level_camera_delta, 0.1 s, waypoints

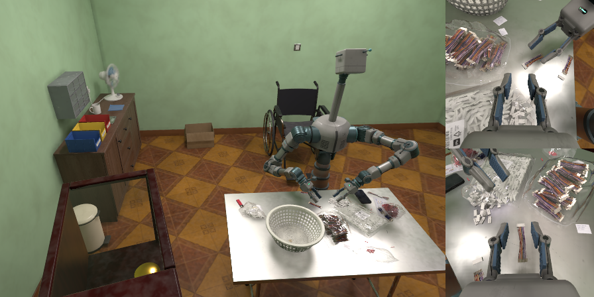R 633 1321 1558, 63 57 -52, -64 0 -77, 44. L 743 1286 1528, -75 65 -13, -25 -9 96, 32. Base. Camera 1343, 0 52 86, 100 0 0

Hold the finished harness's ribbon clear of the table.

R502510498500497500497 L500498500496516504500 B500500500
